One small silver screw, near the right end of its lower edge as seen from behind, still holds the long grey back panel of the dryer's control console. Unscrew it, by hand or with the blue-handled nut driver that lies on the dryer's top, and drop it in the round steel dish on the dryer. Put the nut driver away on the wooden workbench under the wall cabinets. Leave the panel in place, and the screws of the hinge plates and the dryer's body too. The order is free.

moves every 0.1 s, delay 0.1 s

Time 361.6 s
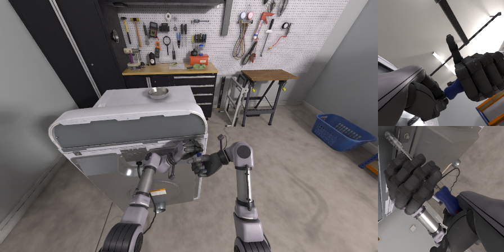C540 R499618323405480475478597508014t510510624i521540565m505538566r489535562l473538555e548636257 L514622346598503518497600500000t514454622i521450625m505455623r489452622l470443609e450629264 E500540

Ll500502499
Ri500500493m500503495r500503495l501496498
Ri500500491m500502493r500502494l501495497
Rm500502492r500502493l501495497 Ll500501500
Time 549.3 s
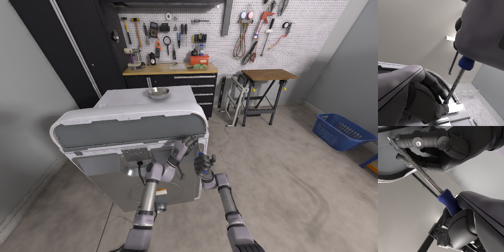C540 R523607327543410495410457499000t510545620i521538567m505536567r489533563l474534567e547640253 L508621361571504570497600497005t515462624i522438625m505445625r489463559l473464554e456642251 E500540

Rt511532476i500503496r500503496l500500493
Rt509527477i500503496m500503495r500503496l500499493 Lm500502501
Rt508524478i500502495m500502494r500503496l500499493
Rm500502493l500499492
Ri500502494m500502492
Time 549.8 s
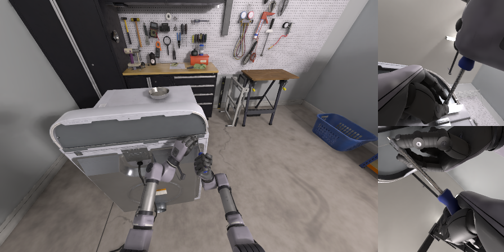C540 R523607327543410495410457499000t517562608i521540566m505538567r489533562l474533565e547640253 L508621361571504570497600497005t515462624i522438625m505445626r489463559l473464554e456642251 E500540

hold
R502491503508506497500
R494489501511505480500
R486487500514504462500
R482490499515503453500
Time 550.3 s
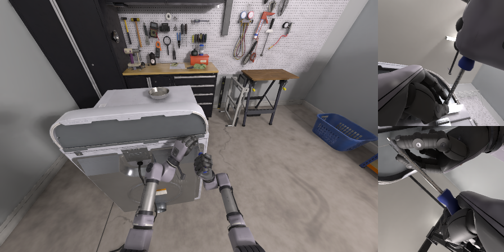C540 R521606327533406494406467499000t518562608i521540566m505537566r489533562l474533564e549641252 L508621361571504570497600497005t515462624i522438625m505445627r489463559l473464554e456642250 E500540

R479494499516503450500t507521481i500502498m500503498r500504497 Lm500499499
R478498499516502450500i500503497m500504497 Lm500498498
R479503500515502448500t506521481i500503495m500505498r500505500 Lm500497498
R482508501515502448500t506520481i500502494m500504496r499507504 Lm500497499
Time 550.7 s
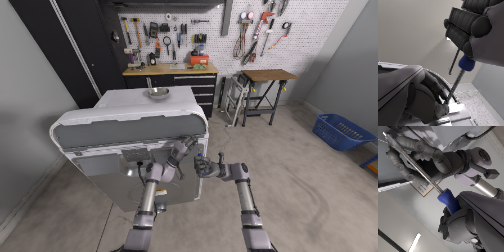C540 R509606324468407482406533497000t519564607i521540566m505537566r489532558l474532561e558643251 L508621361571504570497600497006t516462624i522438625m505444625r489463559l473464554e456642250 E500540

R484512502515502447500i500502493 Lm500500501
R488515503515502446500t506521480i500501492m500503495r499507503l500501496
R493515505515503449500t508525477m500503494r499508503 Lm500502501
R497508505513502465500i500501498m500502497r500504498
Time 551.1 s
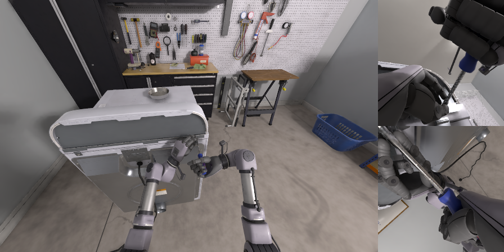C540 R500614323417451472449586501000t519564606i522541565m505538566r489532562l474530558e555638256 L508621361571504570497600497007t515463624i522438625m505443625r489463559l473464554e456642250 E500540

R498500505i500503496m500504496r500502493 Lm500501500
Rm500504496r500501491 Lm500502500
R500496505509498496500i500501493r500502493
Ri500501492l500501496
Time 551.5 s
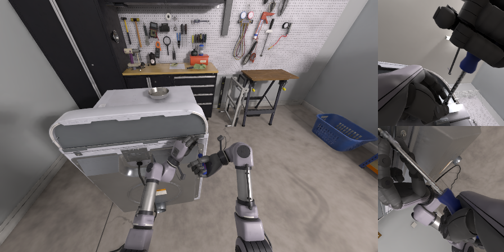C540 R499619323406477474475597506000t519565606i522542566m505537566r489533563l474531558e549636257 L508621361571504570497600497006t515463624i522438625m505444625r489463559l473464554e456642250 E500540

Rm500503495r500503495l500501495
Rt503512493i500495500m500498505r500499499
Rt492477513m500498507r500498503
Rt491471513i500495501m500499508r500498505
